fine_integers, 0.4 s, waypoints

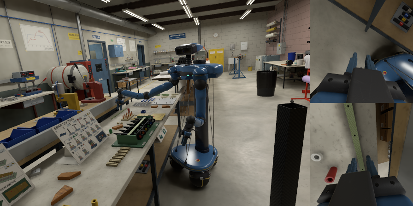R 652 -599 839, 14 -15 -98, 69 -69 20, 30. L 423 351 673, 31 -14 -94, -43 -90 0, 27. Base. Camera 1307 1526 1434, -46 -85 -25, -86 50 -9
65187,-59944,83871,27238,11246,1052,3009,42311,35071,67272,29525,-6609,5192,2652,0,0,0

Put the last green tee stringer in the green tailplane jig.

65359,-60078,79871,27255,11105,1169,3009,42308,35066,67264,29525,-6609,5192,2652,-4,-12,0
